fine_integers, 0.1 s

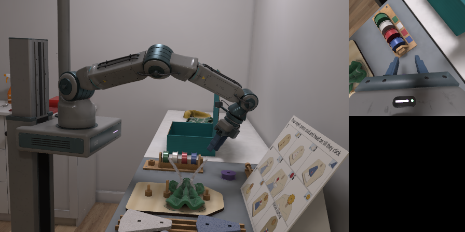R 610 40 91, -49 2 -87, 35 92 -18, 44. Base. Camera 724 -1275 454, -20 96 -18, 98 21 4
60975,3978,9093,-5376,-25781,1119,4365,0,0,0

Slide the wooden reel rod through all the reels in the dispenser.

62960,4377,9125,-7457,-26130,1284,4365,-25,0,0
